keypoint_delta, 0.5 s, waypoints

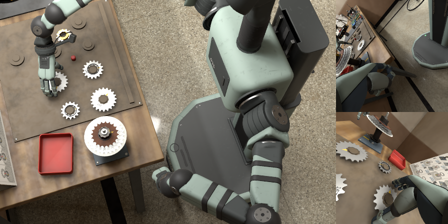R -344 1575 735, 15 99 -4, -15 -2 -99, 81, tips 13 -11 103, 18 90 104, 3 90 105, -11 90 102. L 25 1566 375, 14 96 -26, 44 -29 -85, 0, tips 27 -65 79, 24 -92 102, 4 -34 54, -8 -32 49. Base. Camera 2453, 1 93 37, 100 -1 0

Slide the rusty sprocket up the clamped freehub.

R527443507516498497502500500t500500500i500499500m500501500r500499500 L500500500501499500501499500t501499500i500501500m500500500r500500501 B500500500
